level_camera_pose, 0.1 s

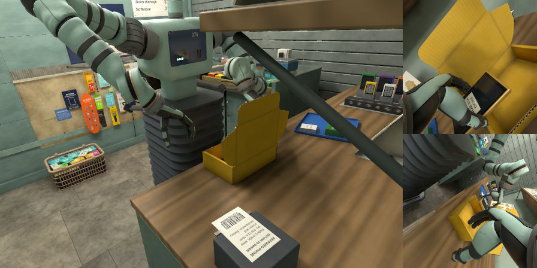R -83 306 620, 19 95 -25, 77 1 64, 61, tips 13 2 105, 18 76 105, 3 76 105. L 166 330 760, 1 100 0, -59 1 81, 63, tips 13 -2 105, 17 -77 106, 3 -78 106. Base. Camera 1311, -3 43 90, 100 6 0
R479577405519595475577501564061t500500500i500500500m500500500 L541583440501600500441501581063t500500500i500500500m500500500 B500500500

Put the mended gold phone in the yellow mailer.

L533584431500600500439501579048t501480499i500514500m500507500
